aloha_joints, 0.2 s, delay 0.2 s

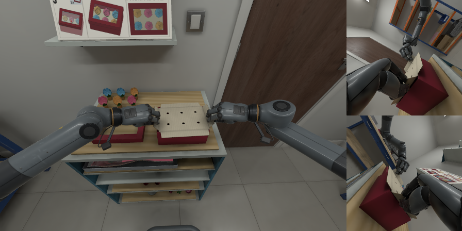R joints 5 75 -19 111 -37 41 73, 499 -171 127, 47 46 -76, -1 86 52, 0, tips 17 39 122, 24 52 124, 6 51 123, -13 42 57. L joints 16 65 -23 135 90 -32 -45, 492 59 129, 45 -46 -77, -1 85 -52, 0, tips 17 -39 122, 24 -52 125, 6 -51 122, -13 -40 61. Torso joints 565. Base. Head -2 45. Camera 131 -3 522, 71 -2 -71, -3 -100 0
[0.278, 1.129, -0.399, 2.359, 1.574, -0.559, -0.787, 0.00, 0.017, -0.039, 0.122, 0.024, -0.052, 0.125, 0.006, -0.051, 0.122, -0.013, -0.040, 0.061, 0.080, 1.306, -0.336, 1.934, -0.638, 0.713, 1.270, 0.00, 0.017, 0.039, 0.122, 0.024, 0.052, 0.124, 0.006, 0.051, 0.123, -0.013, 0.042, 0.057, 0.565, 0.000, 0.000, 0.000, -0.034, 0.785]

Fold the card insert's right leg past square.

[0.527, 1.155, -0.567, 2.395, 1.281, -0.795, -0.488, 0.00, 0.022, -0.071, 0.104, 0.022, -0.031, 0.114, 0.006, -0.036, 0.114, -0.013, -0.041, 0.058, 0.287, 1.479, -0.477, 1.987, -0.821, 0.664, 1.488, 0.00, 0.022, 0.071, 0.105, 0.022, 0.033, 0.114, 0.006, 0.036, 0.113, -0.013, 0.042, 0.056, 0.565, 0.000, 0.000, 0.000, -0.033, 0.785]
